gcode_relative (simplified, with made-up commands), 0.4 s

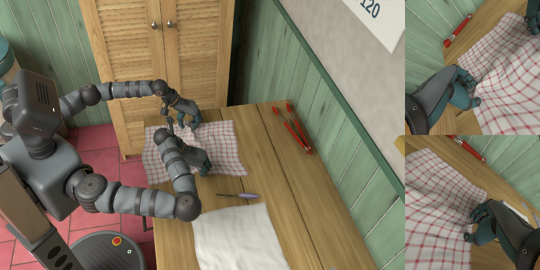R 408 -284 865, 1 0 -100, 64 -77 0, 39, tips 15 17 124, 21 72 126, 4 69 125, -12 64 122, -28 68 109. L 558 -135 866, 0 -1 -100, -64 77 -1, 32, tips 15 -18 125, 21 -65 126, 4 -64 125, -13 -59 121, -28 -65 109. Camera -163 -738 1879, 53 39 -75, 60 -80 0

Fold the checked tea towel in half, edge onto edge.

T1 G91 G1 X0.0 Y0.0 Z0.0 A0.0 B0.0 C0.0 S23.4
T1 M100 (thumb) -0.6 5.1 0.2
T1 M100 (index) 0.0 -4.7 0.4
T1 M100 (middle) 0.0 -5.7 0.0
T1 M100 (ring) 0.0 -6.3 0.1
T1 M100 (little) -0.2 -7.3 0.0
T2 G91 G1 X0.4 Y0.7 Z-0.3 A0.0 B0.0 C0.0 S13.3
T2 M100 (thumb) 0.4 -6.3 0.2
T2 M100 (index) 0.0 5.4 0.0
T2 M100 (middle) 0.0 6.4 0.0
T2 M100 (ring) 0.0 7.1 0.7
T2 M100 (little) -0.2 6.4 0.0
